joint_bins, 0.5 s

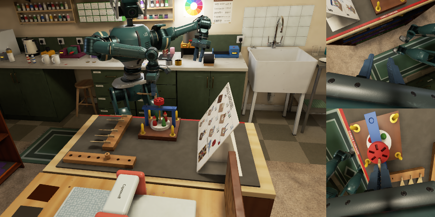R joints 105 24 -108 84 -75 82 7, 510 -102 240, -1 -2 -100, 77 -64 1, 4. L joints 132 71 -119 114 -63 80 -35, 401 272 330, 8 -31 -95, -97 -26 0, 32. Torso joints 449. Base. Camera 1513 -604 734, -77 43 -47, 50 86 -5

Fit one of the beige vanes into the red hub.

124 129 127 128 126 124 129 0 128 128 128 128 128 128 128 75 128 128 128 128
